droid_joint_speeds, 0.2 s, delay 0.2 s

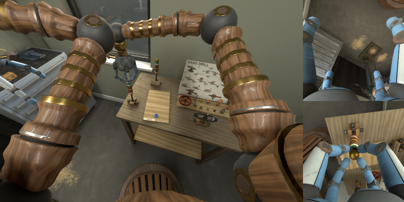R joints 10 108 -104 84 109 -78 144, 692 92 276, 0 0 -100, 28 -96 0, 34, tips 0 -27 179, 27 0 179, 0 27 179, -27 0 179. L joints -21 104 71 116 -108 -101 -44, 489 534 426, 5 1 -100, -56 -83 -4, 195, tips 0 110 179, 110 0 179, 0 -110 179, -110 0 179. Torso joints 304. Camera 112 -6 762, 61 -7 -79, -10 -99 0

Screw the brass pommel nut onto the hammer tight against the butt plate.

[0.03, -0.15, 0.18, 0.01, -0.15, -0.15, -1.78, 0.82, 0.000, 0.000, 0.000, 0.000, 0.000, 0.000, 0.000, 0.000, 0.000, 0.000, 0.000, 0.000, 0.00, 0.00, 0.00, 0.00, 0.00, 0.00, 0.00, 0.00, 0.000, 0.000, 0.000, 0.000, 0.000, 0.000, 0.000, 0.000, 0.000, 0.000, 0.000, 0.000, -0.001]
